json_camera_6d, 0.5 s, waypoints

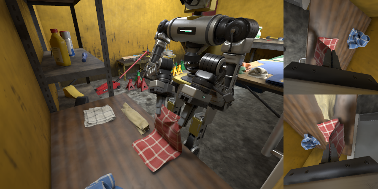R 75 72 561, -14 97 -19, 81 22 55, 3. L 140 95 458, -38 91 18, -75 -19 -64, 4. Base. Camera 1269, -2 -89 -46
{"right": {"position": [0.075, 0.072, 0.561], "rotation": [-0.576, 0.074, 0.814, 0.806, 0.221, 0.550], "gripper": 0.003}, "left": {"position": [0.140, 0.095, 0.458], "rotation": [0.544, 0.376, -0.750, -0.746, -0.193, -0.637], "gripper": 0.004}, "base": [0.000, 0.000, 0.000]}

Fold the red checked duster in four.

{"right": {"position": [0.049, 0.101, 0.555], "rotation": [-0.554, 0.076, 0.829, 0.830, 0.118, 0.544], "gripper": 0.003}, "left": {"position": [0.109, 0.131, 0.452], "rotation": [0.544, 0.380, -0.748, -0.779, -0.102, -0.619], "gripper": 0.006}, "base": [0.001, 0.000, 0.000]}
